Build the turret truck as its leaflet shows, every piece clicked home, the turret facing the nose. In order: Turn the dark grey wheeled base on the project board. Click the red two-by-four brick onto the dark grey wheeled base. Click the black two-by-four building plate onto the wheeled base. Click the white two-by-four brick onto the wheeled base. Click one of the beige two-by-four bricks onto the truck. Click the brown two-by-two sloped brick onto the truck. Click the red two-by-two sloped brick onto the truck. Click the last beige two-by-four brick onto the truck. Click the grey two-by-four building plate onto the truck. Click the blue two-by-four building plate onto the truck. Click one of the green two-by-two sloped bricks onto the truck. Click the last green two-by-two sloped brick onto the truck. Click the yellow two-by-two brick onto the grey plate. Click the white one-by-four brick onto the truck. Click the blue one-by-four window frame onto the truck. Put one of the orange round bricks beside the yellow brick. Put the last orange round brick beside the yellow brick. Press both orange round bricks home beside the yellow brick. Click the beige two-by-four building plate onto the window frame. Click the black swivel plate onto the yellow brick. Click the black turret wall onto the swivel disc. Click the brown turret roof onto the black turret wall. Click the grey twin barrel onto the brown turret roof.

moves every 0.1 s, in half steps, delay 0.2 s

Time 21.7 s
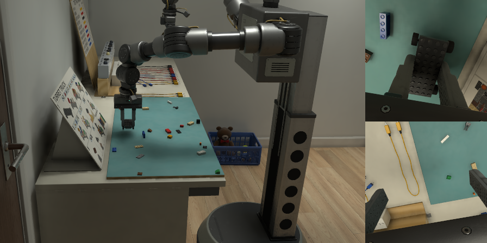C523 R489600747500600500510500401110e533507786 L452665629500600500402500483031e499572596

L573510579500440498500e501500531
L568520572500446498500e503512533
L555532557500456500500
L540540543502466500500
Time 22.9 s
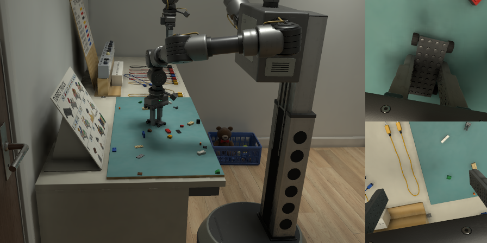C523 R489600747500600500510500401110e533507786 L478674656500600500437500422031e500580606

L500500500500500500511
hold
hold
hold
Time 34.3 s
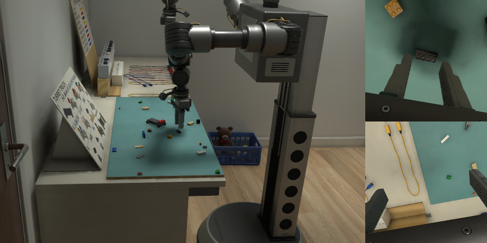C523 R488600747500600500510500401110e533507786 L503668637500600500469499595038e499567584

L500522500
L500528500
L500526500
L500520500
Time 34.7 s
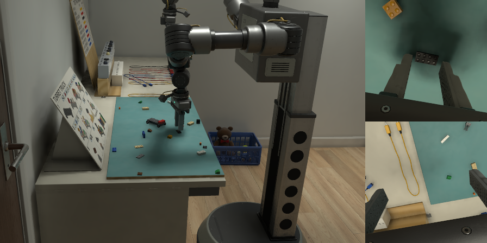C523 R489600747500600500510500401110e533507786 L503671637500600500469500595038e499569585

L500514500
hold
L500502500
L500502500500500500463
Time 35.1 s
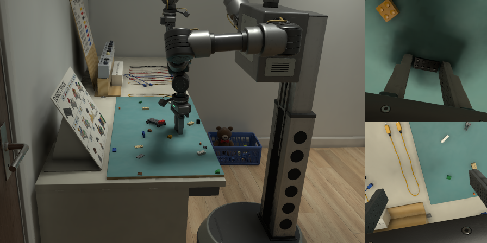C523 R489600747500600500510500401110e533507786 L503674637500600500469500595038e500573585

hold
hold
hold
hold
hold
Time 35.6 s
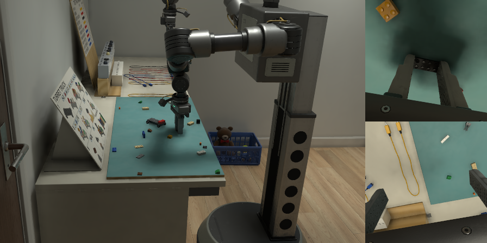C523 R489600747500600500510500401110e533507786 L503674637500600500469500595032e500573585

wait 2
L495488505500506500500
L488472510500514500500
L473456523500532500500e495452523
L455450539500552500500
L437462554500570500500
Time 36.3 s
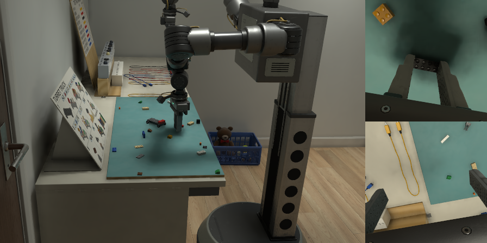C523 R488600747500600500510500401110e533507786 L501671638500600500477500597032e499570586

L425480561500578500500
L430496558500576500500
L440502548500572500500
L455514535502558500500
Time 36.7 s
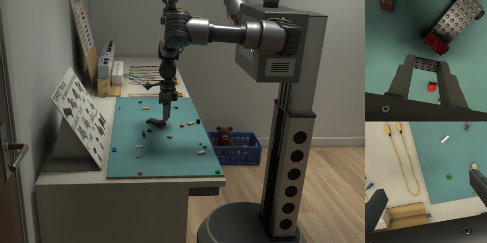C523 R489600747500600500510500401110e533507786 L488664650500600500527500596032e499562598

L468524524502542502500
L483526513502522502500
L495518505500508502500
L500510500500502500500
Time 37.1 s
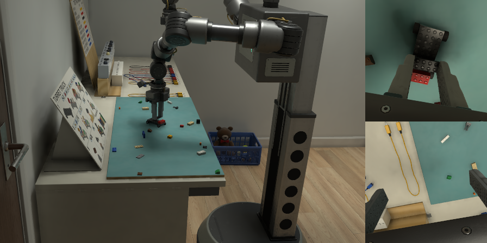C523 R489600747500600500510500401110e533507786 L479668657500600500561500579032e499563609

hold
hold
hold
L500502500
L497504495
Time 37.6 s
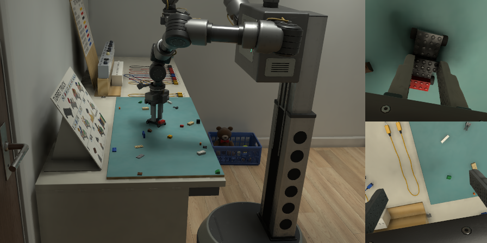C523 R489600747500600500510500401110e533508786 L479669657500600500562500578032e499564611

L493506492
L495506493
L499508496
L500508498
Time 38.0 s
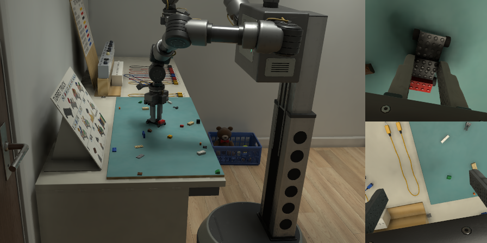C523 R489600747500600500510500401110e533508786 L478670656500600500562500578032e499565611

hold
hold
L500504500
L500500500500500500510
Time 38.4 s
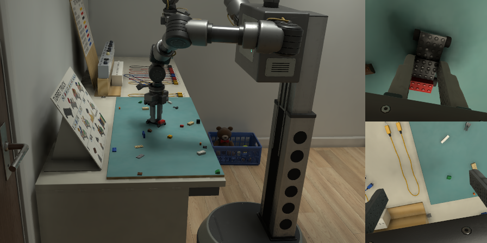C523 R489600747500600500510500401110e533508786 L478670656500600500562500578032e499565610

L500500500500500500505
hold
hold
L502496498
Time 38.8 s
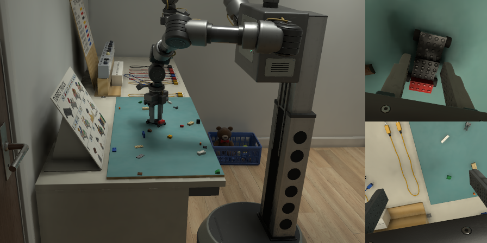C523 R488600747500600500510500401110e533508786 L478670656500600500562500578041e499565610

L502492498
L500488500
L500490500
L500496500
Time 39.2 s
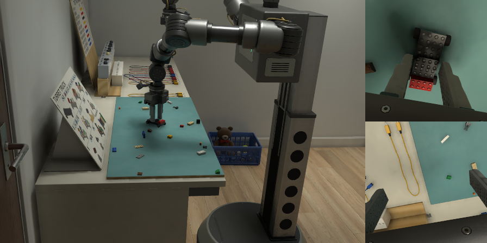C523 R489600747500600500510500401110e533508786 L478669656500600500562500578037e499564610

hold
L500500500500500500480
hold
hold
hold
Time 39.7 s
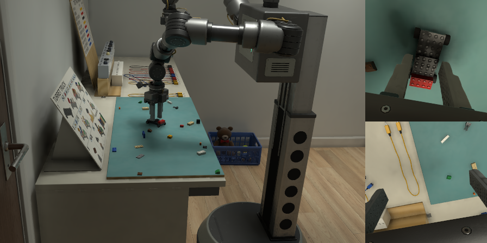C523 R489600747500600500510500401110e533508786 L478668656500600500562500578037e499563610

hold
L500506500
L500514500
L500520500
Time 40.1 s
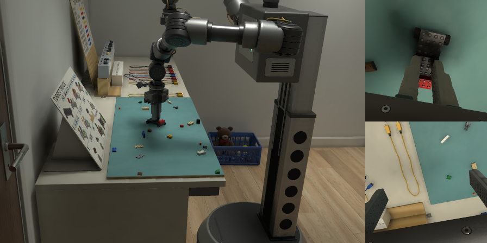C523 R489600747500600500510500401110e533508786 L478668656500600500562500578017e499563610

L502528498
L502530498
hold
hold
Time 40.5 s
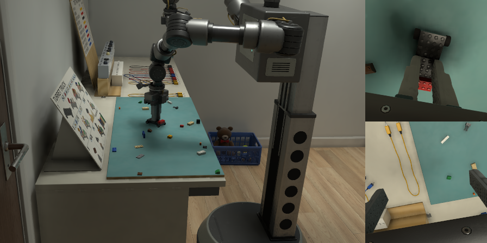C523 R489599747500600500510500401110e533507786 L478669656499600500562500578017e499565610

hold
L502514498
L502500498
L500486498
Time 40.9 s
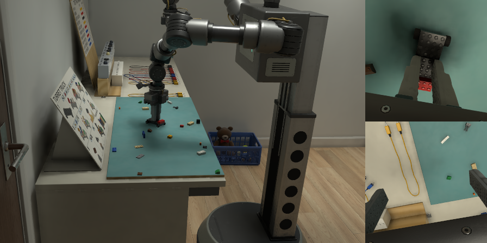C523 R489600747500600500510500401110e533508786 L478669657499600500562500578017e499565610

L506472493500502500521
L518462473
L531464453500504500500
L544480430500506500500
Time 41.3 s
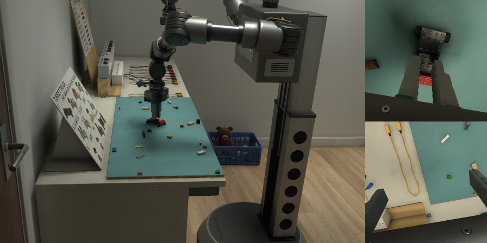C523 R488600747500600500510500401110e533508786 L478666655500600500563500578017e499562609

L556494412500508498500
L562500405500510498500
L562500403500514500500
L564500405498516500500
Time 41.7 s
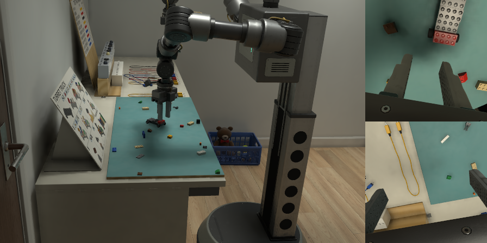C523 R488600747500600500510500401110e533508786 L488662640500600500567500575038e499556594

L564500405498516498500
L564500405500516498500e528508400
L562500403500516498500e535510395
L562502403500514500500e543522395
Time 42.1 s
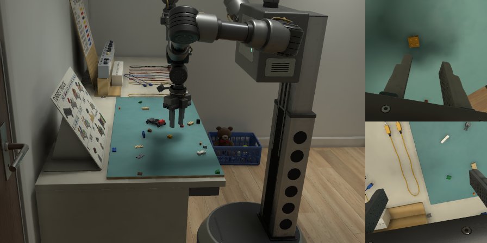C523 R489600747500600500510500401110e533508786 L502662619500600500575500567038e502554574

L562502405500512500500e552526395
L561502409498508500500e557520400
L555502418498506500500e558520412
L545516434500506498500e558536421
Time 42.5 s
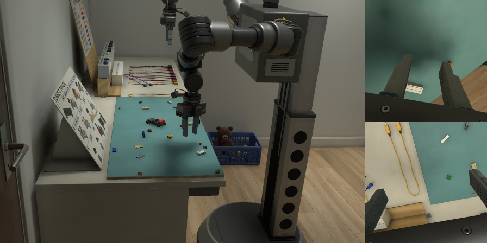C523 R488600747500600500510500401110e533508786 L515662599500600500581500559038e512558551

L531528450500506498500e545538442
L519530467e526530467
L510520484
L505510495
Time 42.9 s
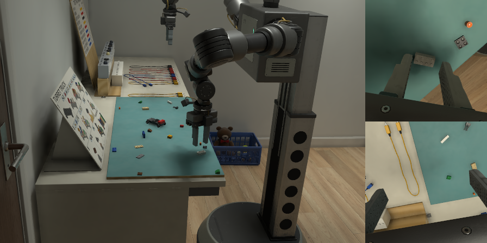C523 R489600747500600500510500401110e533508786 L523666586500600500583499555038e523565534

hold
hold
hold
L498510500
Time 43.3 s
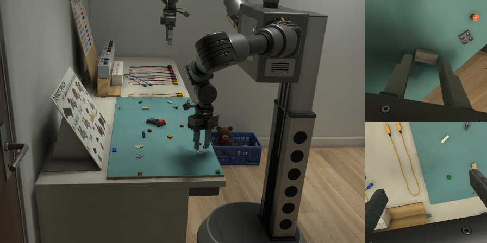C523 R489600747500600500510500401110e533508786 L524668584500600500583500555038e525567532

L500522500
L500528500
L500526500
L500520500
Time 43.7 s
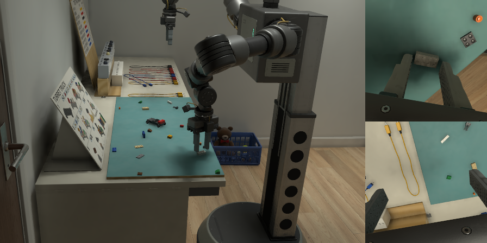C523 R489600747500600500510500401110e533508786 L524670584501600500583499556038e525569532

L502514500
hold
L500502500
L500502500500500500463
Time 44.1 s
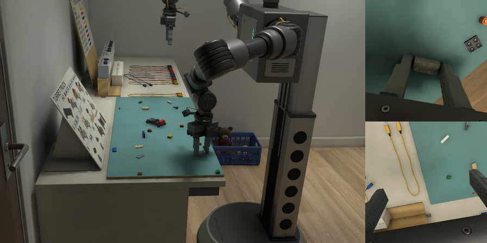C523 R489600747500600500510500401110e533508786 L524674584500600500583500555038e525573532

hold
hold
hold
hold
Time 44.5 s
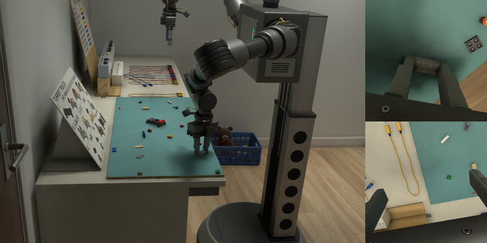C523 R489600747500600500510500401110e533508786 L524674584500600500583500555032e525573532

hold
L497488505
L493472513
L479454528500498500500
L467442548500496500500
L453452567498494500500
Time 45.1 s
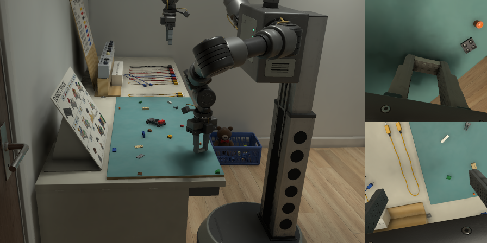C523 R489600747500600500510500401110e533508786 L523671586500600500583500556032e524571533

L443470582498494500500e438468585
L438486587500492500500e444484588
L436496586500490500500e452496588
Re500502500 L438500587502486500500e458502587
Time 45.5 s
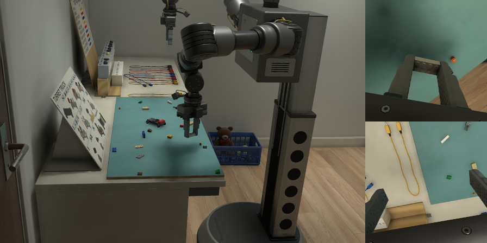C523 R489600747500600500510500401110e533507786 L512662601500600500581500559032e514563547

L440498587502486502500
L438498589502486502500
L438502587500486500500
L438500589500486500500
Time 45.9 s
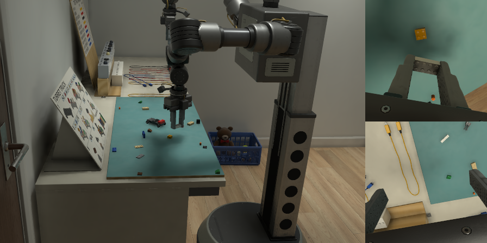C523 R489600747500600500510500401110e533507786 L499662620500600500575500567032e504562565

L438500587500488502500
L438500587500490502500
L440500587502490502500
L443506582502492502500
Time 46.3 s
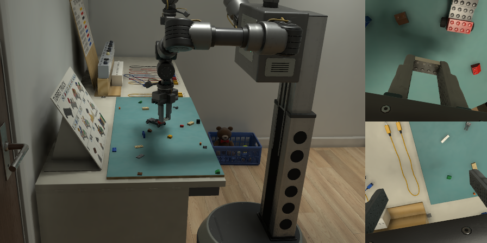C523 R488600747500600500510500401110e533508786 L486662639501600500568500574032e499564584

L449514573500494500500
L459526557500496500500
L468534542500496502500
L480532524
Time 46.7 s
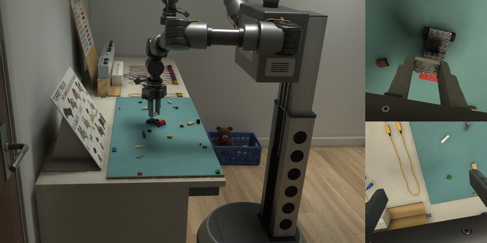C523 R488600747500600500510500401110e533508786 L475664656501600500563499577032e499567604

L489522512
hold
hold
L500500498
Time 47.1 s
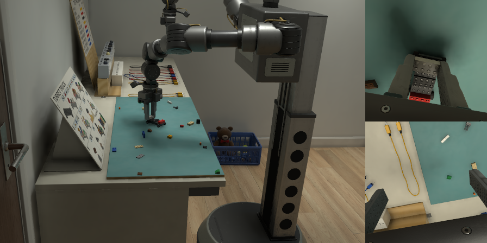C523 R488600747500600500510500401110e533508786 L471669661500600500562500578032e500572614

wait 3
L500502500
L503504505
L507506508
L505506505
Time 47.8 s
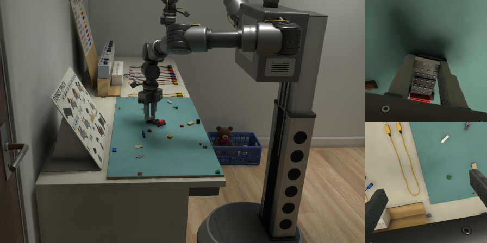C523 R488600747500600500510500401110e533508786 L471670660500600500562500578032e500573615

L502508502
L502510500
hold
hold
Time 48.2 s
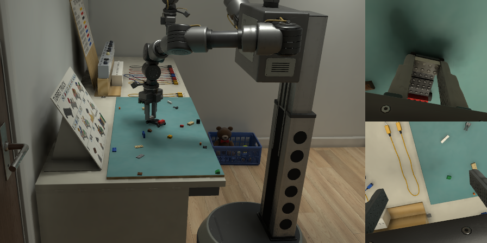C523 R489600747500600500510500401110e533508786 L471670661500600500562500578032e500573615

hold
L500502500
L500498500
L500496500500498500500
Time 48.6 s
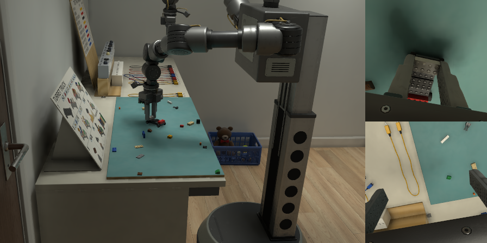C523 R489600747500600500510500401110e533508786 L471670661500600500562500578032e500573615

hold
hold
hold
L497500497
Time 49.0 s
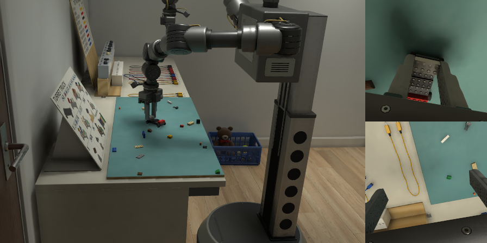C523 R488600747500600500510500401110e533508786 L471670661500600500562500579032e500573615

L497502495
L500504500
L505506505500502500500
L505506505
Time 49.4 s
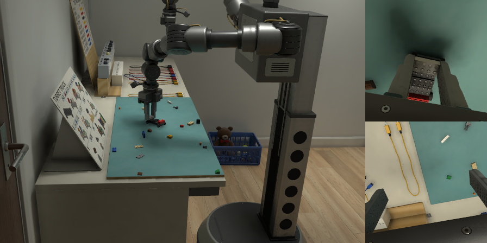C523 R488600747500600500510500401110e533508786 L471670661500600500562500579032e500573615

L504508501
L500508500
hold
hold
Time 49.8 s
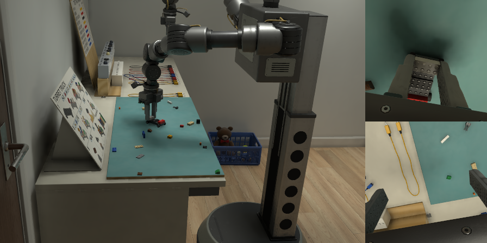C523 R489600747500600500510500401110e533508786 L472670661500600500562500578032e500573615

hold
L500504500
L500500500500500500510
L500500500500500500505
